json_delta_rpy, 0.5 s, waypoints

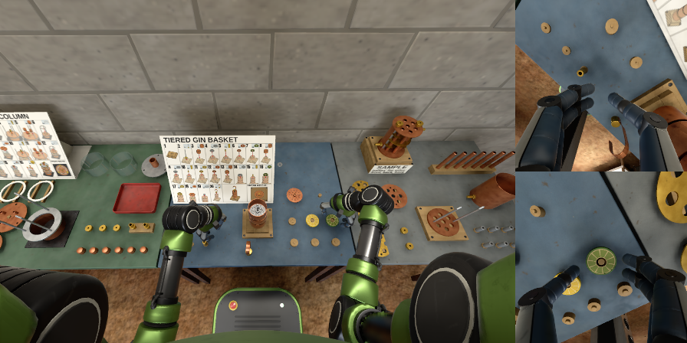R 429 -299 47, -1 -1 -100, -49 -87 2, 61, tips 0 -40 146, 12 38 147, -12 38 146. L 359 156 101, -4 3 -100, 71 -70 -5, 19, tips 0 19 145, 12 -17 147, -12 -17 147. Base. Head 0 58. Camera 101 0 912, 53 0 -85, 0 -100 0

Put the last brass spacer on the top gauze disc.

{"right": {"position": {"x": 0.1, "y": -0.2, "z": -0.1}, "thumb": {"thumb_x": 0.0, "thumb_y": 0.4, "thumb_z": -0.7}, "index": {"index_x": 0.0, "index_y": 0.4, "index_z": 0.0}, "middle": {"middle_x": 0.0, "middle_y": 0.4, "middle_z": 0.0}}, "left": {"position": {"x": -20.3, "y": 41.2, "z": -42.6}, "rotation": {"roll": 0.4, "pitch": 0.1, "yaw": 5.3}, "thumb": {"thumb_x": 0.0, "thumb_y": -0.8, "thumb_z": -0.1}, "index": {"index_x": 0.0, "index_y": -0.1, "index_z": -0.1}, "middle": {"middle_x": 0.0, "middle_y": -0.1, "middle_z": -0.1}}, "base": {"forward": 0.1, "left": -0.1, "turn_left": 0.0}}
